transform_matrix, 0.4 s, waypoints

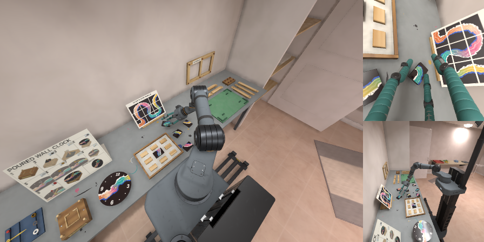R 599 -226 91, 54 55 -64, 46 45 77, 62. Base. Head -41 52. Camera -3 119 954, 47 -41 -78, -65 -76 0
matrix: -0.706 0.461 0.538 0.599 0.708 0.448 0.546 -0.226 0.011 0.766 -0.642 0.091; gripper: 0.062
base: 0.000 0.000 0.000
head: -0.714 0.901

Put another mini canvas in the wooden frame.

matrix: -0.661 0.482 0.574 0.612 0.750 0.423 0.508 -0.241 0.002 0.767 -0.642 0.082
head: -0.711 0.901
